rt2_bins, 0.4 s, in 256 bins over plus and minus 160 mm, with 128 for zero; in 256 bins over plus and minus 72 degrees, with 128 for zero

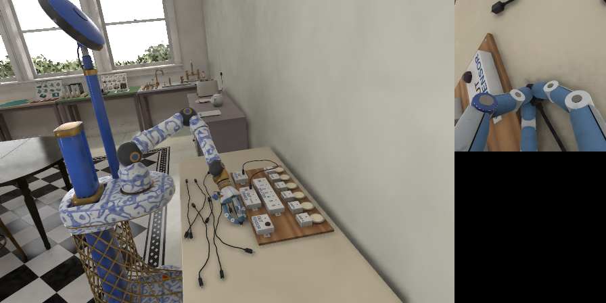R 501 -269 16, 23 -72 -66, -20 62 -76, 4, tips 0 -6 145, 12 4 147, -12 4 146. Base. Camera 347 -1289 750, 12 92 -38, 98 -16 -9

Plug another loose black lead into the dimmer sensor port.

0 127 128 151 128 128 128 255 128 128 128 128 128 127 128 128 128 128 128 128
